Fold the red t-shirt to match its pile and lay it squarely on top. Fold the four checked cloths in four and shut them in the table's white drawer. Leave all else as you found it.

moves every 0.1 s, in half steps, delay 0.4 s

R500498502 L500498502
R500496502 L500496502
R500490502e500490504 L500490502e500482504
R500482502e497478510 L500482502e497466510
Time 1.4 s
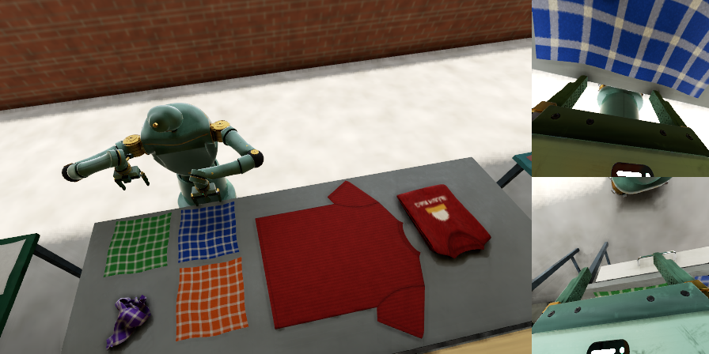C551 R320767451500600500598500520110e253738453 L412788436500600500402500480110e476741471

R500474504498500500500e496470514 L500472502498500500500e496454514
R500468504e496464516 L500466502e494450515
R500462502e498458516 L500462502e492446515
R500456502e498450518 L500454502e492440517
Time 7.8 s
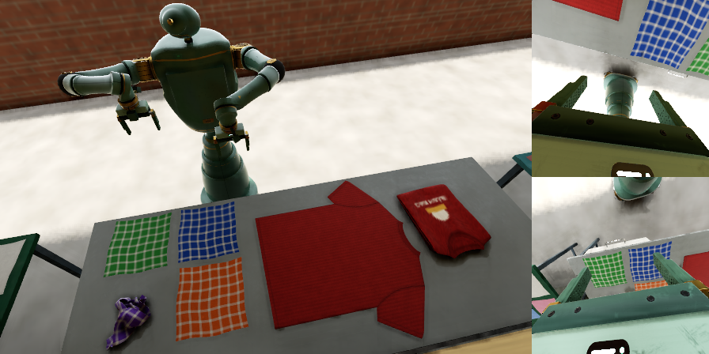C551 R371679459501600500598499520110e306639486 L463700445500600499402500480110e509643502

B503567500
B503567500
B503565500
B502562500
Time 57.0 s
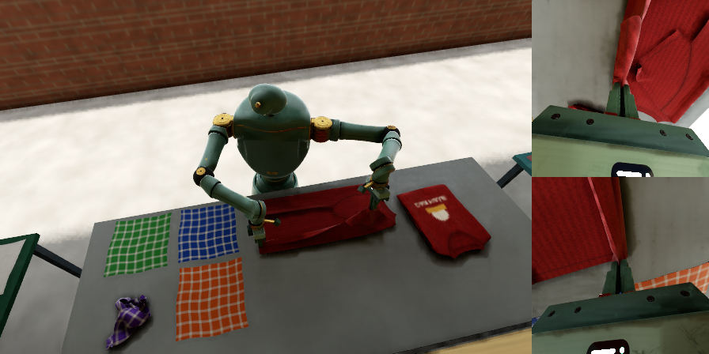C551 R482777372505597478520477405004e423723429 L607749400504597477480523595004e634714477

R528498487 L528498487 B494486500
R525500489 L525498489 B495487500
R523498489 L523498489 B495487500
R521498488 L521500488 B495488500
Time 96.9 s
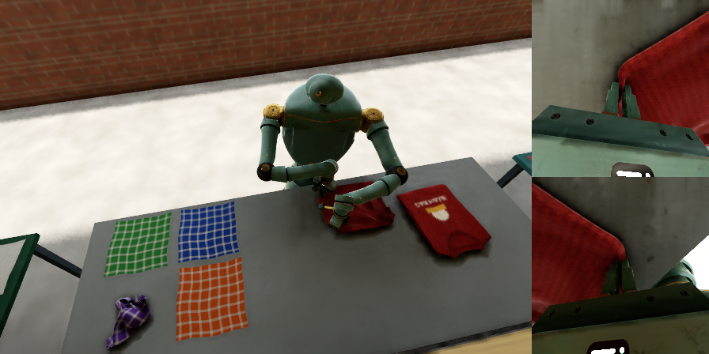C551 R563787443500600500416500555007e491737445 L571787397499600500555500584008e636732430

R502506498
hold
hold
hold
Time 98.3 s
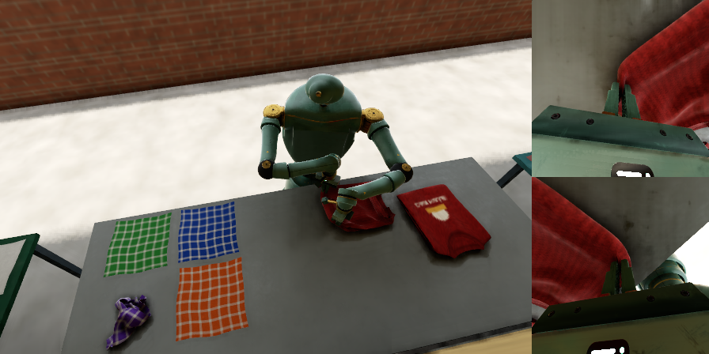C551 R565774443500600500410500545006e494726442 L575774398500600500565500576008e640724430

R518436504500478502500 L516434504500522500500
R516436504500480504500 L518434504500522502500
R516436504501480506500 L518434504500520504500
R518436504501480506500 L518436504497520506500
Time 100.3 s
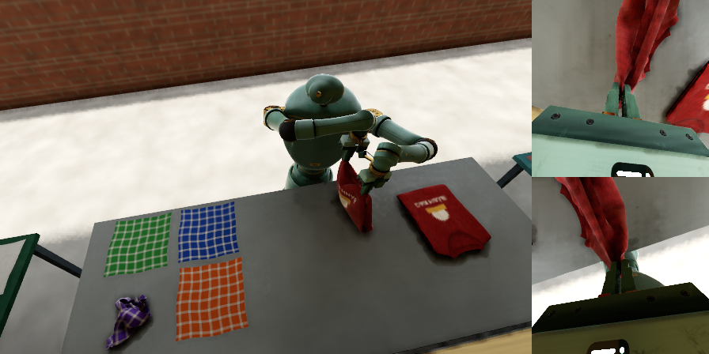C551 R580720446486599498402486488006e518680452 L590721401487599496595513527007e654697436

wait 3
R500494502 L500492502
R500482504e498466514 L500478504e499476508
R499464506e499440526 L500462504498500500500e500454516
R499450506e498428532 L499448506e498440520
R500444504e500430532 L502442504e494438517
R498446500500500500500e503434530 L500444500e494442517
R498454500e501446524 L500456500e494452513
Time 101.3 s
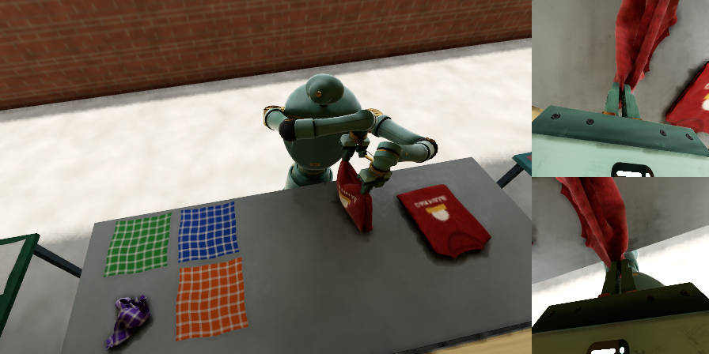C551 R580716446486599498402486488006e517673454 L590716401487599496595514527007e654692438

R500462502e502456518 L500464502e497462512
R500462500e502456516 L500462500e495462509
R500458500e504450519 L500458500e495458511
R498456502e504448521 L500456500e495454511
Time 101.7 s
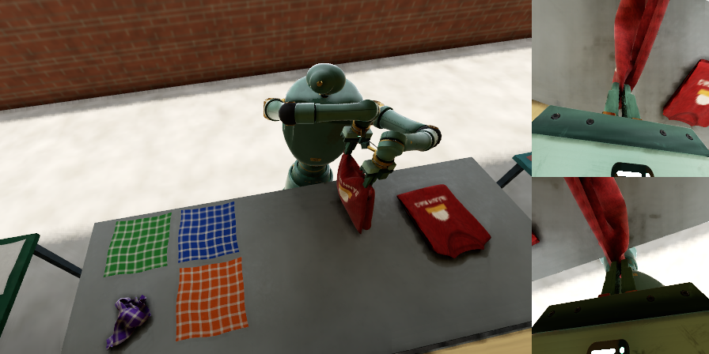C551 R580706447486599498402486488006e518660461 L590706402487599496595514527007e652680441

R498462502e504454517 L500462502e495460509
R500464500e504456517 L500462500e493462509
R500464498e504456517 L500464498e493462507
R498472500e505460513 L500474498e495470506
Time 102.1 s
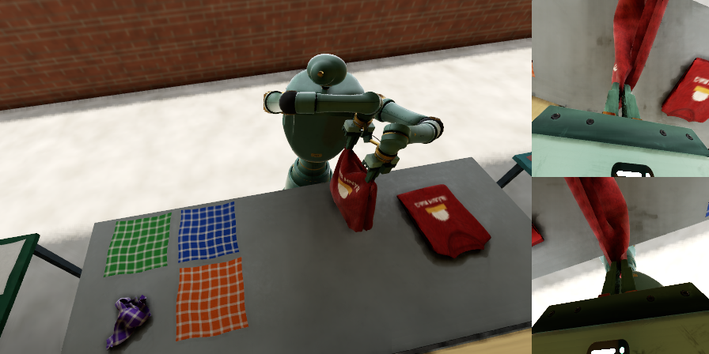C551 R580697447486599498402486488006e518650465 L590697401487599496595514527007e651671444

R498486500e503472506 Le498482504
R500498500502500500500
L500500498
hold
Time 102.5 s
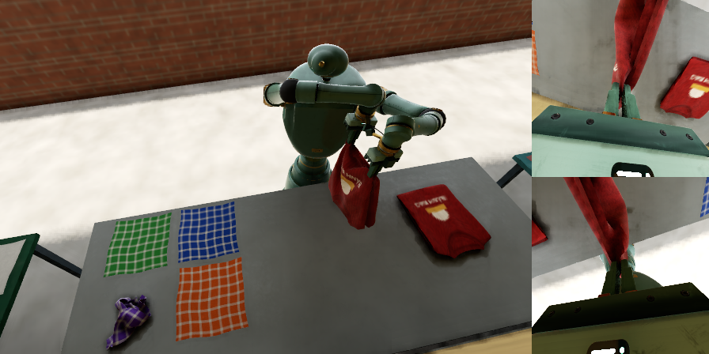C551 R580691447486599498402486488006e519641468 L590691401487599496595514527007e650664445

hold
R498496504
R494496501500496500500 L502496502500498500500
R490496499500490502500 L502498502500494502500
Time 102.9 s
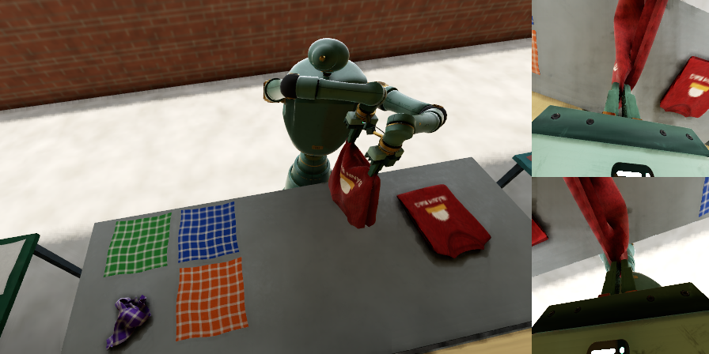C551 R580691446486599499402486488006e519640468 L590691401487599496595514527007e650663445

R484496496498484502500 L504496500498488502500
R481496494498478504500 L504496502498484502500
R477496493500476504500 L502494502498484504500
R475496491500478504500 L502496502498484504500
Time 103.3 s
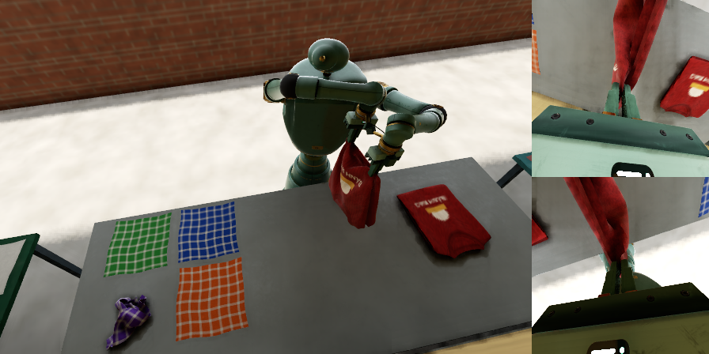C551 R579690446486599498402486486006e518639468 L590691401487599496595514529007e650663446

R475496489500478504500 L504496500498484504500
R475496489500476504500 L502496502500484504500
R473496489498476502500 L502494502500482502500
R471496487498478502500 L500496502498482502500
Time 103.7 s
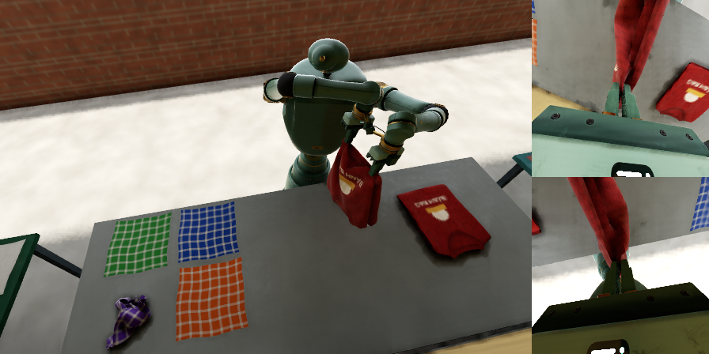C551 R575690445484599495406483471006e515638468 L590690401485599493591516538007e652663447

R470496484500478504500 L500496502498484504500
R472496485500476504500 L502496502498484504500
R472498485498476504500 L502496500498482504500
R470498484498478504500 L500498502498482504500
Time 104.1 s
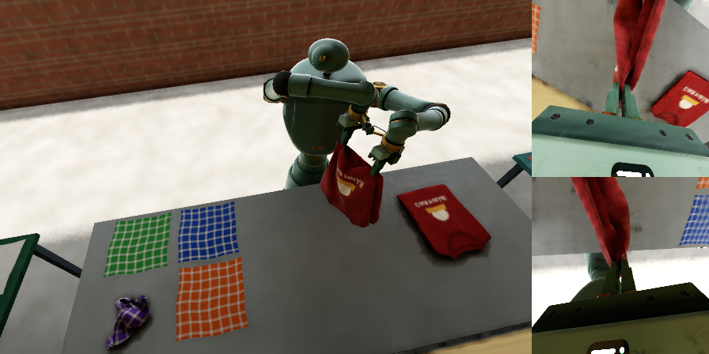C551 R570690442484598491412481456006e509637468 L591690401485598490585518550007e654662448

R470498484500478504500 L498498502498484502500
R472498483500478502500 L498498502498482502500
R472498483498476502500 L498498502498480502500
R472498483498478502500 L498498502498478504500
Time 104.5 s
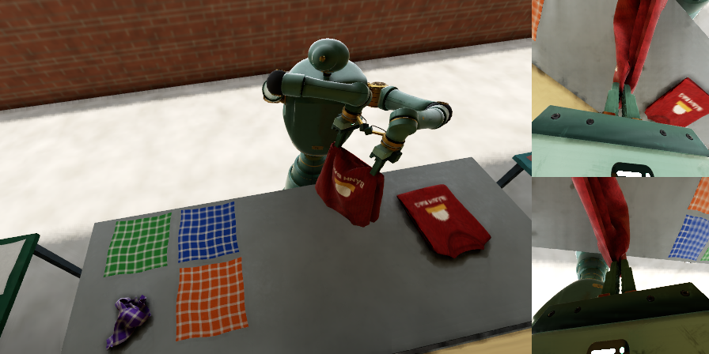C551 R563689438483598486422478441006e504636469 L591689401483598486577522560007e656662448

R472498483496478504500 L496496502496478502500
R472498481496478504500 L494498503496478502500
R472498479498476502500 L491498505496476502500
R470498478498476502500 L489498505496476502500
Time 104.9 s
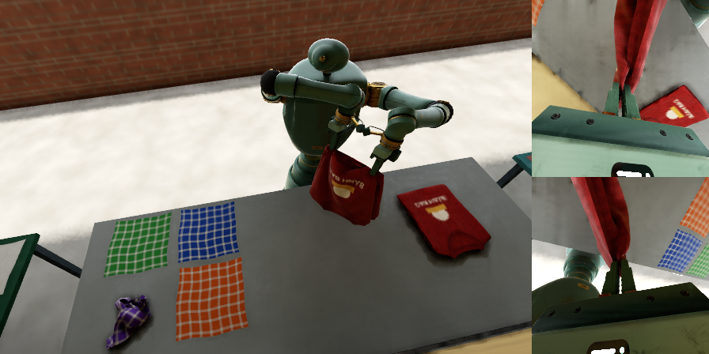C551 R557689434485597482433477429006e498636469 L590689401484597483567524570007e656661449

R469498476496478502500 L487498505496478502500
R469498474496478502500 L487498505496478502500
R469498472498478504500 L485498506496478502500
R469498472498478504500 L483498506498478502500
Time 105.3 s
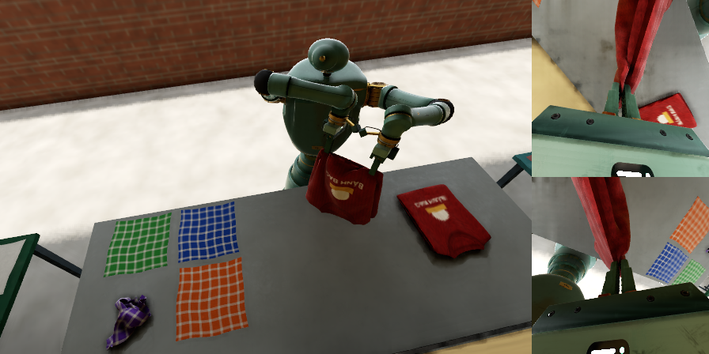C551 R552689430486597478445474421006e492636469 L589689402486596478555526579007e656659450

R469498472496476502500 L483498506498476502500
R467498472496476502500 L481498508496476502500
R467498470496478502500 L479498508496478502500
R467498470498478502500 L479498508496478502500
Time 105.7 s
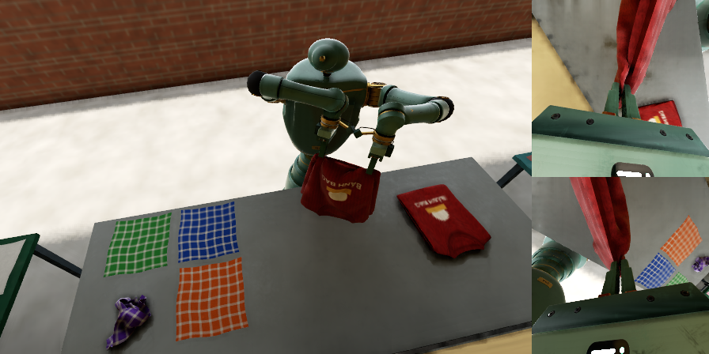C551 R546689424489596474459471414006e486637470 L586689403488596473542529586007e654657450

R465500468498478502500 L481498508496478502500
R465500468496478504500 L479498508496478502500
R471498472496482502500 L483498508498482502500
R480498482498486502500 L487498507498486502500
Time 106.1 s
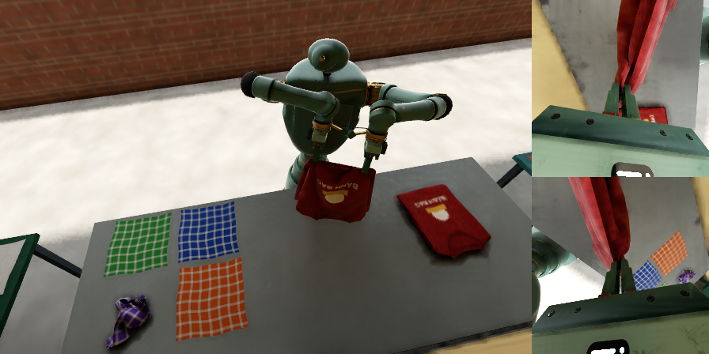C551 R538689417493595469476468408006e480639470 L582689404492595469525532592007e651653450

R491498491
hold
hold
hold
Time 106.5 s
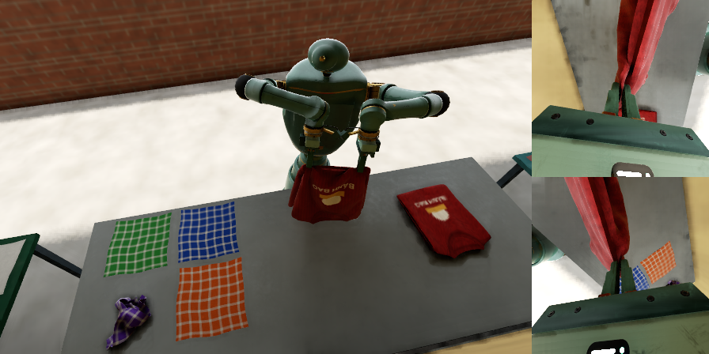C551 R532689411497594466488466407006e475641471 L578689405496594467513534593007e647650450

hold
hold
hold
hold
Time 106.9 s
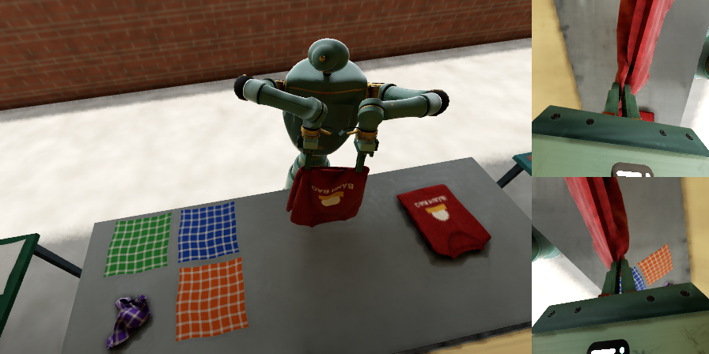C551 R532689410497594466490466406006e475641471 L578689405496594466511534593007e647650450

hold
hold
hold
hold
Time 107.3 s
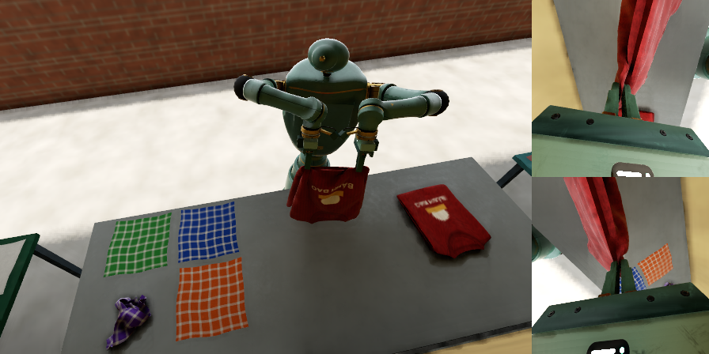C551 R532689410497594466490466407006e475641471 L578689405496594466511534593007e647650450

hold
hold
hold
hold
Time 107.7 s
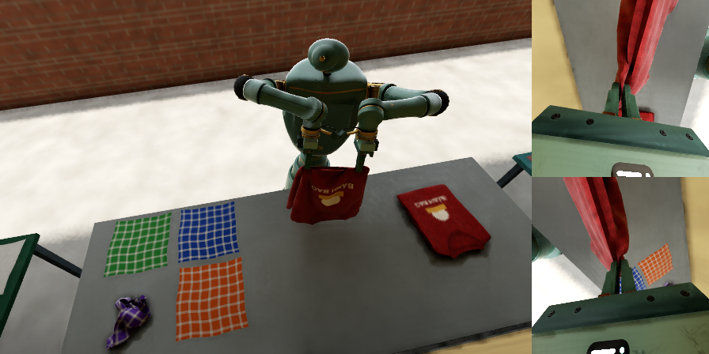C551 R532689410497594466490466407006e475641471 L578689405496594466511534593007e647650450

hold
hold
hold
hold
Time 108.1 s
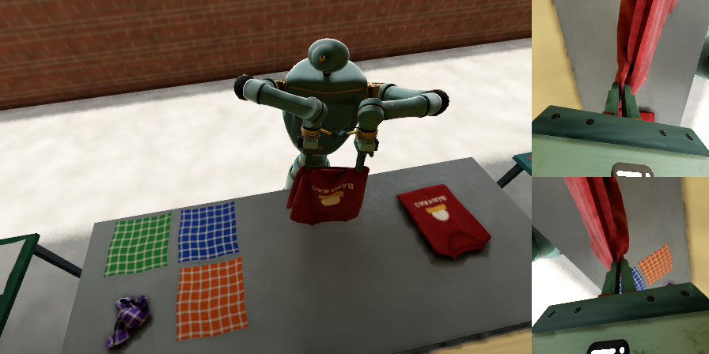C551 R532689410497594466490466407006e475641471 L578689405496594466511534593007e647650450

hold
hold
hold
hold
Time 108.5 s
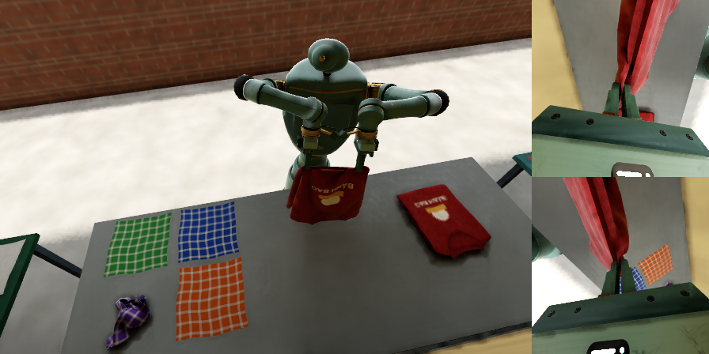C551 R532689410497594466490466407006e475641471 L578689405496594466511534593007e647650450

hold
hold
hold
R502500502 L498498502
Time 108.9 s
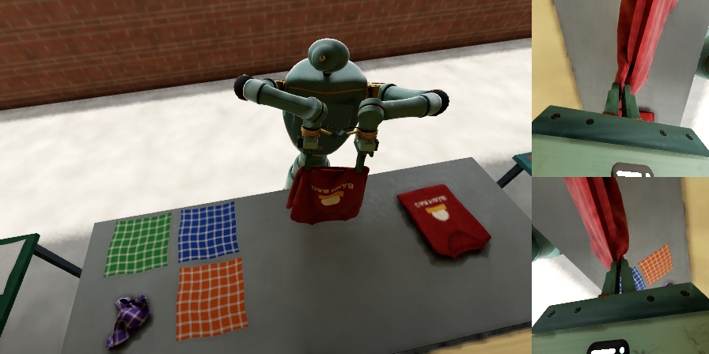C551 R532689410497594466490466407006e475641471 L578689405496594466511534593007e647650450

R504498500 L494498501
R504498500
hold
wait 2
B500504502
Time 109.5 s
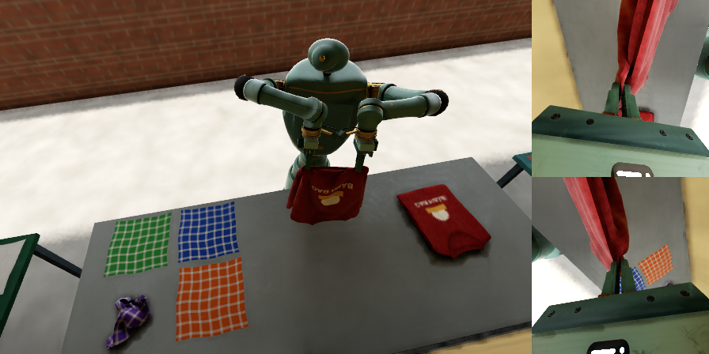C551 R532689410497594466490466407006e476641471 L577689405496594466511534593007e646650450

L500500502 B501511504
B501519507
B501526510
B501533513
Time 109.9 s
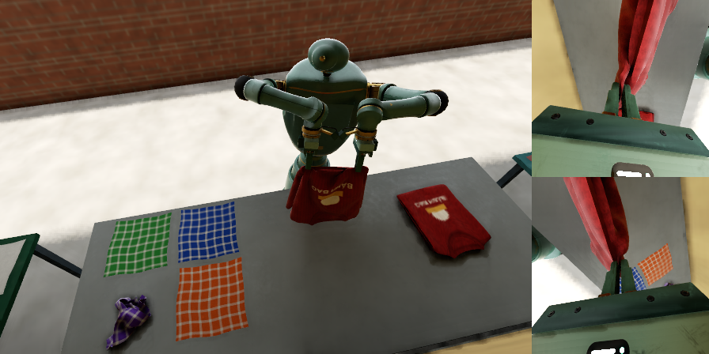C551 R533689410497594466490466406006e476641470 L578689405496594466511534593007e647650450

B501539515
B501544518
L504498502 B501550520
B501554521
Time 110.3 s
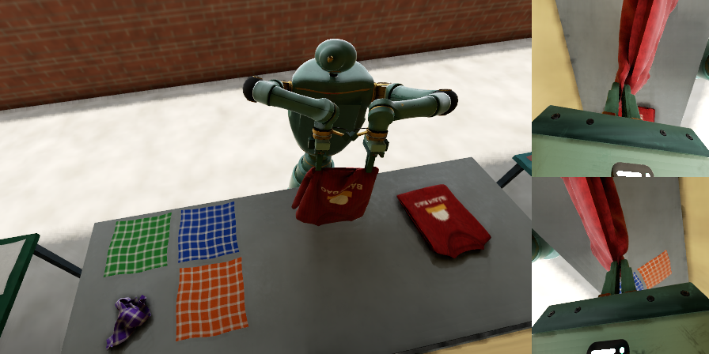C551 R547689408498594466492466406006e488641466 L591689404497594466508534594007e660650451

B501558523
B501561524
B501563525
B501564525
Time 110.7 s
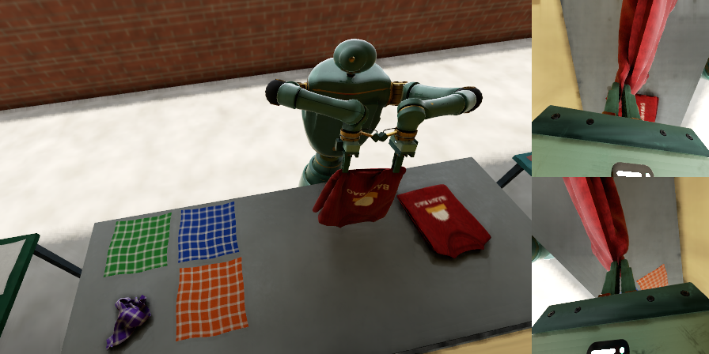C551 R574689404500594466498466406006e513641460 L619689403499594466503534594007e684650453

B502564525
B502563525
B501562525
B501559523
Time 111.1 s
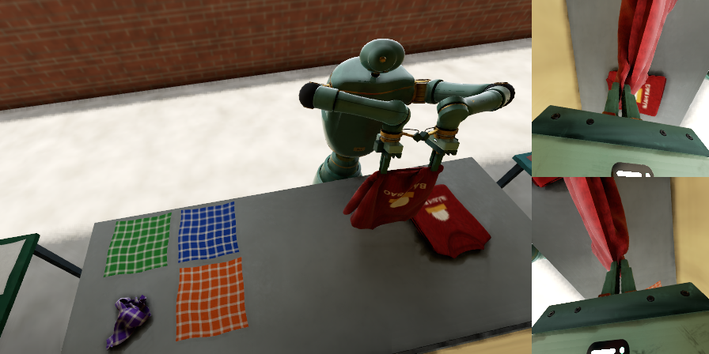C551 R609689402502594466504466406006e544641453 L654689404501594466496534594007e716650459

R500498504 B501556522
B501552520
B501547519
B501541516
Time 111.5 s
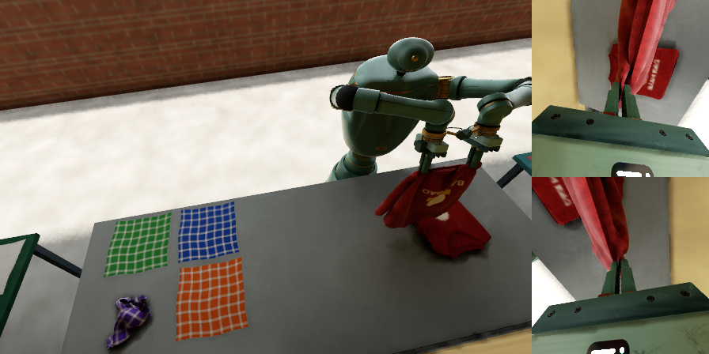C551 R649689403504594466512466407006e576641449 L693689409504594466489534593007e747650467

B501535514
B501529511
B501522509
B501514506
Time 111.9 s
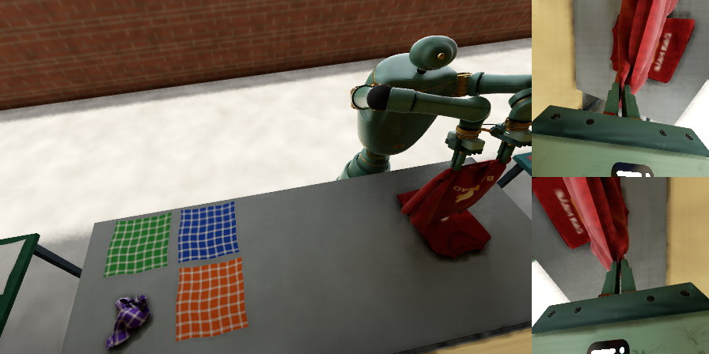C551 R672689405506594467516466407006e600641447 L716689412505594466485534593007e770650475

B500507503
hold
hold
hold
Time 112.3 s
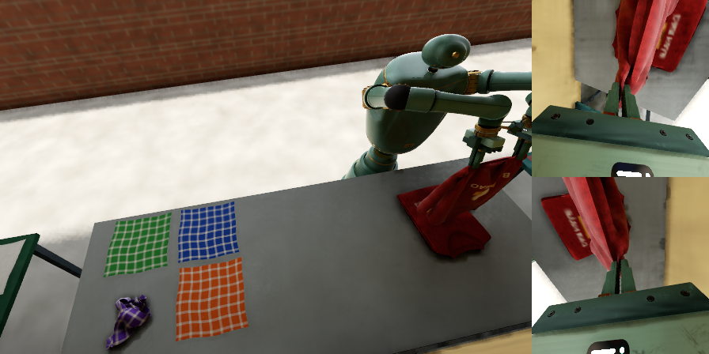C551 R685689406507594467519466408006e612641446 L729689415506594466482534592007e781650479

hold
hold
hold
hold
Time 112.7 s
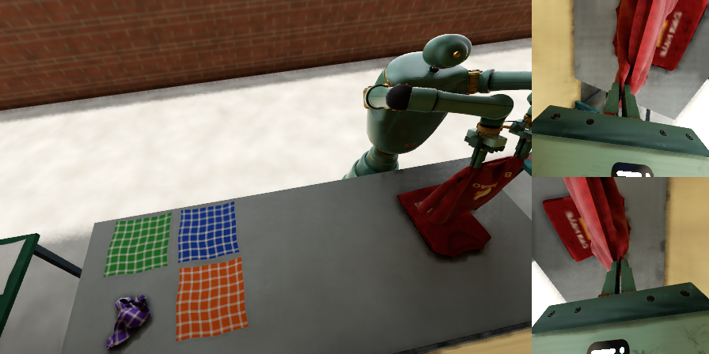C551 R685689407507594467519466408006e613641447 L729689415506594466482534592007e782650479

hold
hold
hold
hold
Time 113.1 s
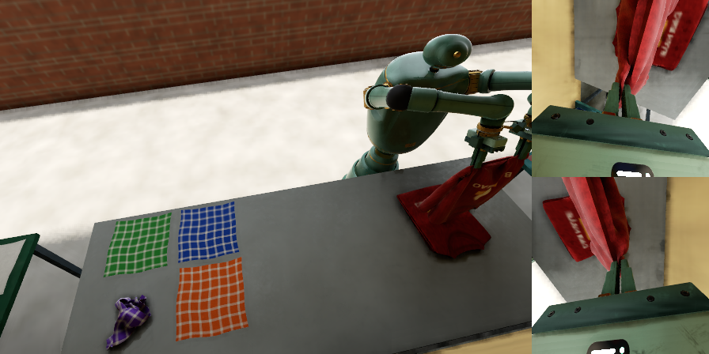C551 R685689407507594467519466408006e613641446 L729689415506594466482534592007e782650479

hold
hold
hold
hold
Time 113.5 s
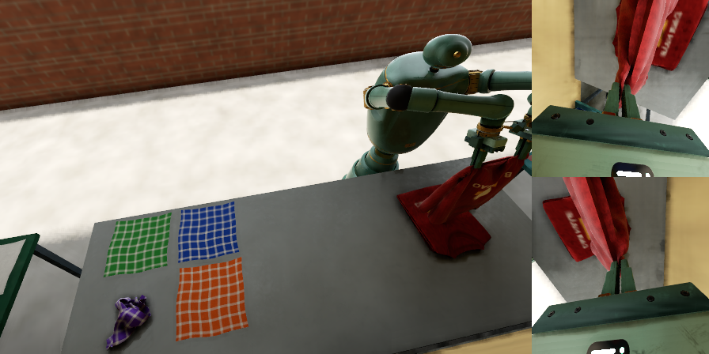C551 R685689407507594467519466408006e613641446 L729689415506594466482534592007e782650479

hold
hold
hold
hold
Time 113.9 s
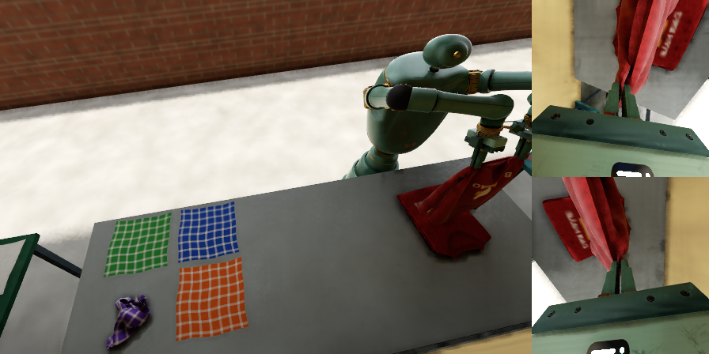C551 R685689407507594467519466408006e613641446 L729689415506594466482534592007e782650479

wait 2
R497498488498500500500 L497498488498500500500
R497498471494500499500 L497498471494500499500
R494500451492500499500 L496500451492498497500
R493500439488500499500 L495500439488498497500
R494498433486498498500 L494498433486500496500
R494498433486498496500 L496498433486500496500
R496500431486500496500 L498500431486498498500
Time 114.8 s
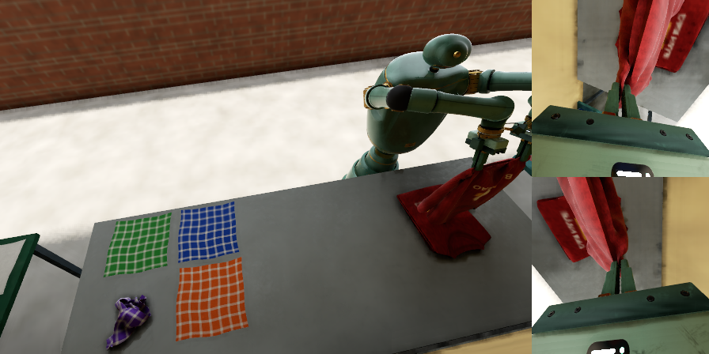C551 R684689399508593463518462409006e613642446 L728689408507593463482538591007e779651476

R496500431486500496500 L498500431484498498500
R500500432486498498500 L500500432484498496500
R502500432484498498500 L502498434484500496500
R504502434484500498500 L502500434484500496500
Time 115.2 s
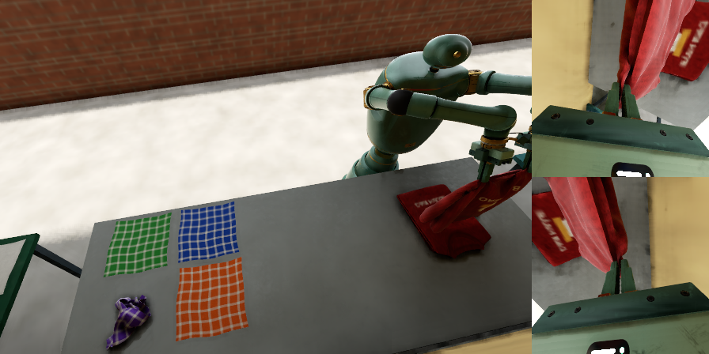C551 R683690385510589455518454413006e614645444 L727690394509589455482546587007e773655470

R504502434484500496500 L504502432484498496500
R504504432486498496500 L504504432484498496500
R506506432486498496500 L506506434484498496500
R508508434484498496500 L508508434484500496500
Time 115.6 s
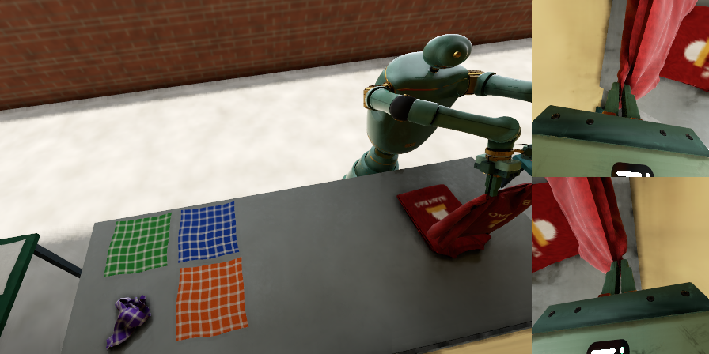C551 R684690370511584446517445418006e618649441 L727690380511584447483554582007e766659466

R509510437484498496500 L507510438484500496500
R508508449488498499500 L506508448486498496500
R506506462490498499500 L504504462488498499500
R504500482 L504500482492500499500
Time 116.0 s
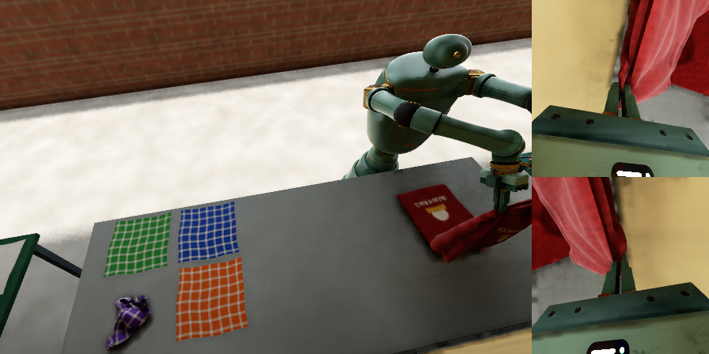C551 R684692357513579440517439423006e624655438 L728692367513579441483561577007e758664461

L502498496
hold
hold
R500510504 L500510504
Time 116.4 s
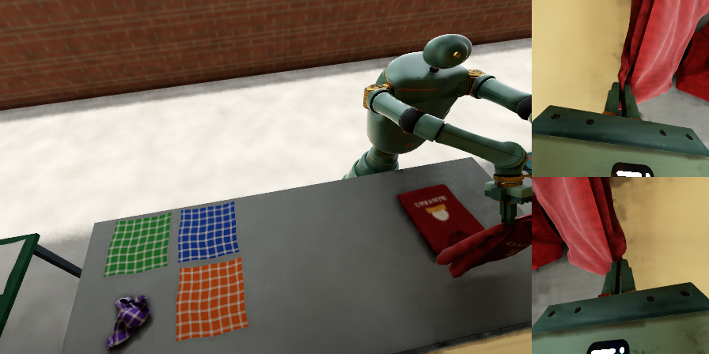C551 R685694349515575435517434427005e629660437 L729694359515575435483566573007e752667459

R499522510 L499522510502500500500
R496536520502502498500 L496536518e524508503
R493544529504502498500 L493542527504500500500e530504505
R492546537506500501500 L492544537506500503500
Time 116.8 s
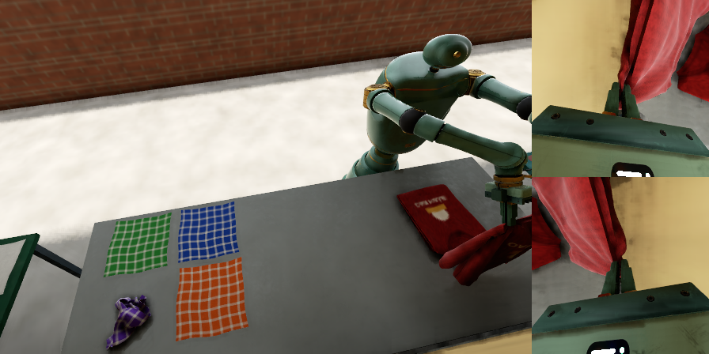C551 R686695349515575435517433427005e628660437 L729695359515575435484567573007e753667459

R491542541506498503500 L493542543506502503500
R493540545508496503500 L493540545506502501500
R493536547508496501500 L493536547508502501500
R490534549508498501500 L490534549508502501500
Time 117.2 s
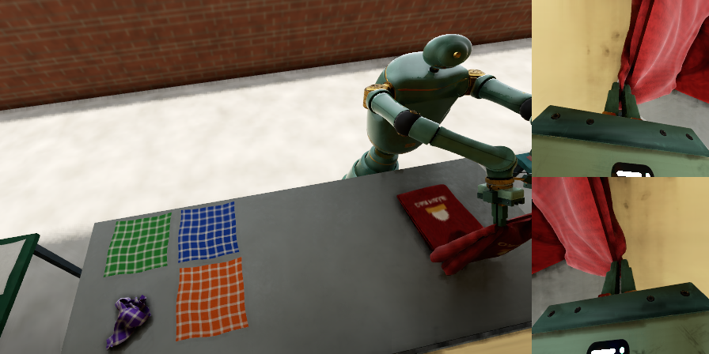C551 R684704355514576437517435425005e622662436 L728704365514577437483564575007e759669460

R488532549506498501500 L490534551508504501500
R490534549506494503500 L492534551506506501500
R492536549508490503500 L492536549506508501500
R493536547508490503500 L493536547508510501500
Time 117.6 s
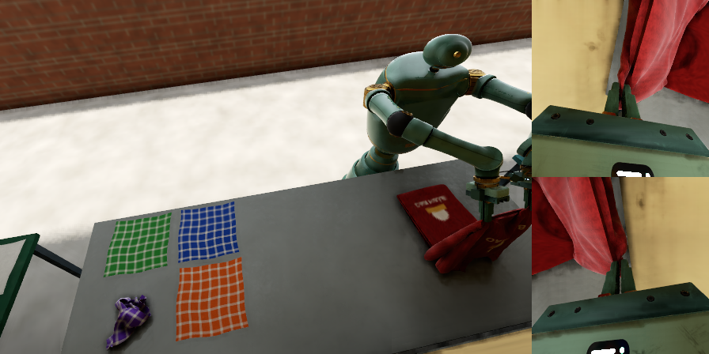C551 R683711363515579441519439423005e615662436 L727711373513579440484561577007e766670462

R491536547506490501500 L491536545508510501500
R491538547506488501500 L491536547506510501500
R491538547506488503500 L493538547506510501500
R493538545506490503500 L493538547506510501500
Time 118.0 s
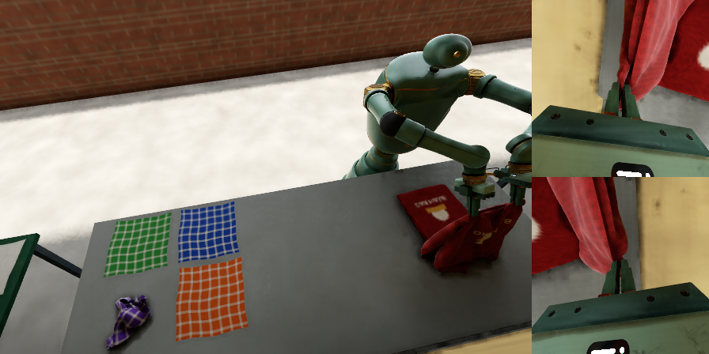C551 R681718373517582445524442422005e609663437 L725718383509582443488558581007e773673465

R493538545506490503500 L493538545506508501500
R491538545506490503500 L493538545506508501500
R491536545506490503500 L491536547506510501500
R493538545506488501500 L491538547506512501500
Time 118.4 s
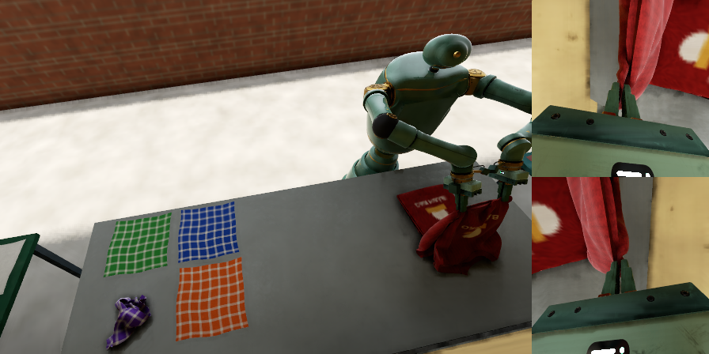C551 R680727383520584449531445422005e604665437 L723726393505584446494555584007e778676467

R493540545504486500500 L493540545506514501500
R491540545504486502500 L493540543504514500500e515514510
R491538543504486502500 L491538543502514500500
R493540543502484500500 L491538543502516500500
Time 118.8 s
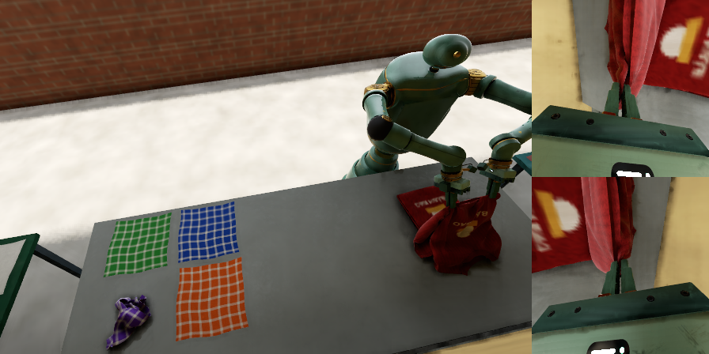C551 R678735392523586454537449423005e599668437 L722735402501586449499551586007e782679469

R491542543502484500500 L491542543504516500500
R491540543502484502500 L491542543504516498500
R491540541504484502500 L491540541502516498500
R492532533502486500500 L494532534502516500500
